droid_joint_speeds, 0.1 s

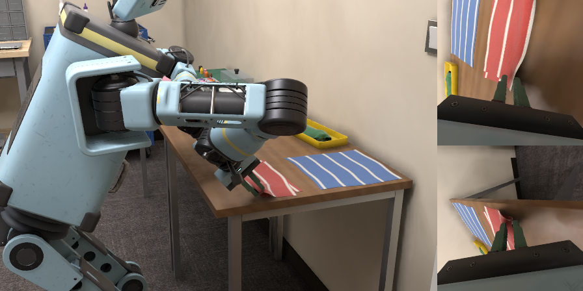R joints 123 30 -128 135 -157 75 33, 434 -108 806, 63 13 -76, -77 0 -64, 14. L joints 111 36 -116 135 -159 79 21, 437 106 805, 64 -15 -76, -77 0 -64, 14. Torso joints 382. Base. Camera -39 -1276 1381, 28 90 -34, 95 -30 -1

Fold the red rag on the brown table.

[-0.01, 0.03, 0.00, 0.15, -0.04, 0.13, 0.04, 0.88, -0.04, 0.04, -0.02, 0.17, -0.07, 0.13, 0.05, 0.87, 0.000, 0.000, 0.000, 0.00]
